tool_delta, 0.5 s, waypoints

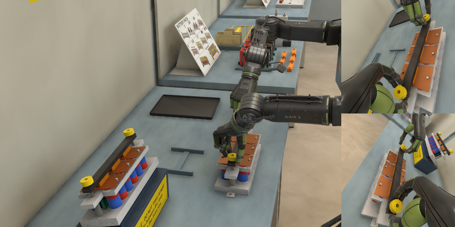R 236 697 1507, 0 100 1, -50 1 -86, 37, tips 15 21 124, 23 73 125, 6 73 125, -10 40 66, -21 39 59. L 156 698 1249, 1 100 0, 49 -1 -87, 36, tips 15 -21 124, 24 -72 125, 6 -72 125, -10 -40 66, -21 -39 59. Base. Camera 822, -2 40 91, 100 4 0

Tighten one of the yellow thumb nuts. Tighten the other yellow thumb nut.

R500501500499500414499t500500500i500500500m500500500r500500500l499500499 L501500499501500414501t500500500m500500500r499500500l500500500 B500500500
